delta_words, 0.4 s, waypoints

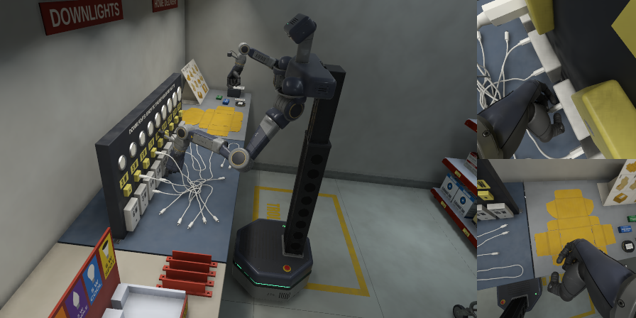R 21 548 1791, 23 82 -53, -65 53 55, 10, tips 17 29 106, 18 65 108, 6 43 75, -10 41 66, -21 39 59. L -282 809 1238, -29 78 55, 13 -54 83, 10, tips 16 -30 106, 17 -65 108, 7 -44 66, -10 -42 58, -22 -41 53. Base. Camera 850, 4 50 86, 100 -8 0

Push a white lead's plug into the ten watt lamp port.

R right 0 close 1t500501500i500501500m500500500r500499500l500500500 L right 48 up 20 near 9 ccw 1 open 1t501501500i499499500m500501507r500502506l500501504 B500500500
